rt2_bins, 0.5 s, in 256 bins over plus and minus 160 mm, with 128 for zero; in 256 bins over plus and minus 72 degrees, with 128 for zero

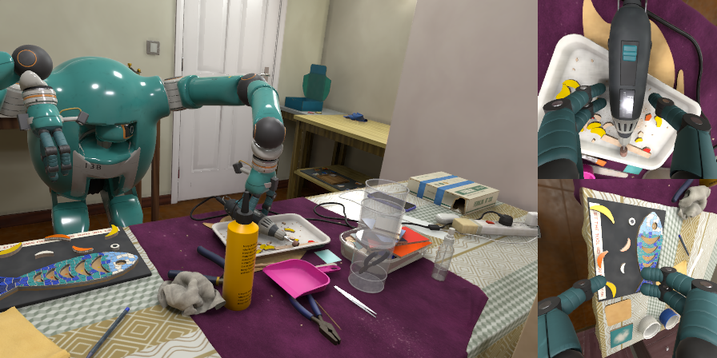R 499 -183 157, 39 8 -92, 92 7 39, 43, tips 0 -36 136, 12 24 131, -12 24 131. L 622 238 46, -18 8 -98, -34 93 14, 59, tips 0 38 146, 12 -38 147, -12 -38 147. Base. Camera 1338 -272 450, -76 57 -32, 57 82 11

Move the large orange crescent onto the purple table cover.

0 125 127 117 109 137 181 204 128 135 127 128 124 128 128 125 128 128 128 128 128 128 128 171 128 122 128 128 134 128 128 134 128 128 128 128
